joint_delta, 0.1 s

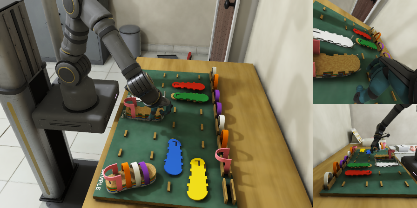R joints 9 12 -25 121 50 55 -107, 394 -99 56, -9 1 -100, 74 67 -6, 30, tips 12 10 91, 13 69 92, 5 36 62. Torso joints 461. Base. Camera 448 -791 650, -8 79 -61, 99 10 1

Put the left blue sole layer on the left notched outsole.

R486576437397500447681501t500500500i500500500m500501499 B500500500
